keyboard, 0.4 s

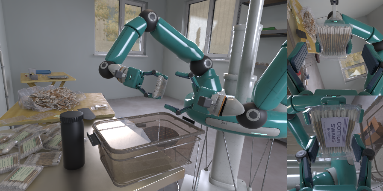R 62 112 611, 87 18 -47, -28 95 -15, 60. L 91 111 563, -87 -17 47, 27 -95 15, 96. Camera 356, 1 23 97, 100 -4 0

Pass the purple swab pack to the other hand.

R> x1 L> a5 r1 w2
